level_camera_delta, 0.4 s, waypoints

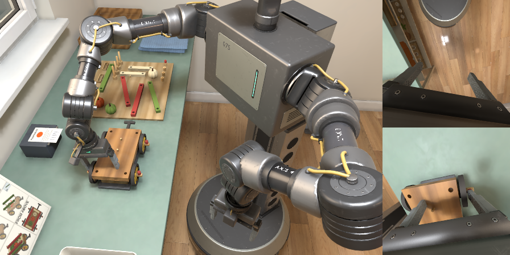R -324 909 688, 16 99 -2, -98 16 8, 100. L 112 821 413, -1 100 0, 84 1 -54, 110. Base. Camera 1761, 0 72 69, 100 0 0

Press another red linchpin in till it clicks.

R494464523500500502499 L498500499500500500500 B500500500
